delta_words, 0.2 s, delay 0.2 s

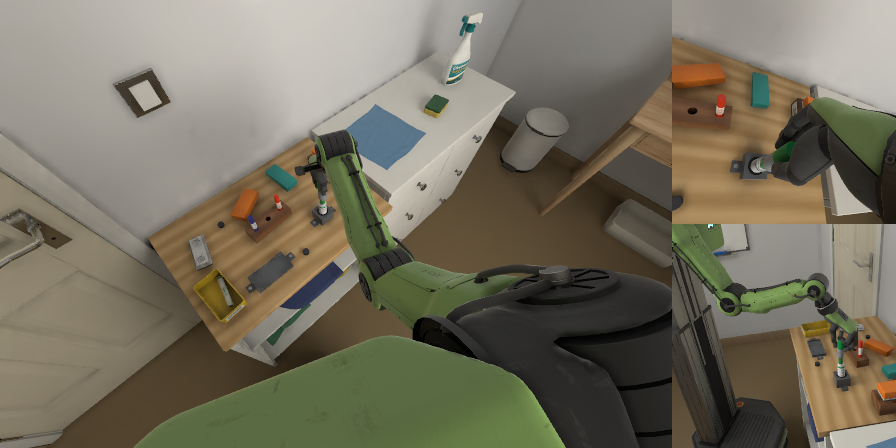R -41 654 495, 5 98 -17, -32 18 93, 17, tips 15 32 124, 23 64 125, 6 64 125, -10 42 56. Camera 814, 0 87 50, 100 0 0

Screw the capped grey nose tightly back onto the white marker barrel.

R left 1 down 7 near 4 tipaway 6 ccw 1 tipleft 2 close 15t501513496i499494498m500492497r500501499
